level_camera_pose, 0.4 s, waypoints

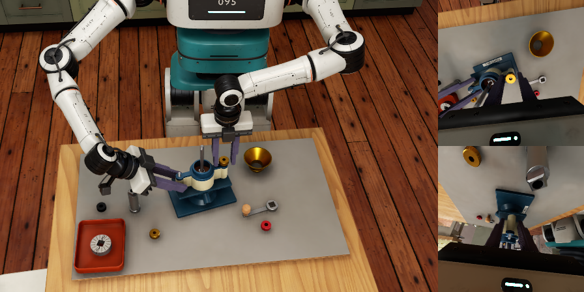R -74 1148 875, 71 66 26, -34 0 94, 36. L 50 1103 919, 0 100 0, 99 0 14, 37. Base. Camera 1254, 2 75 66, 100 -3 0
R481787469571566526466500594036 L512776480500600500599500514037 B500500500

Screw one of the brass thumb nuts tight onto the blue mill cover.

R481787469571566526466500594000 L512776480500600500552500585037
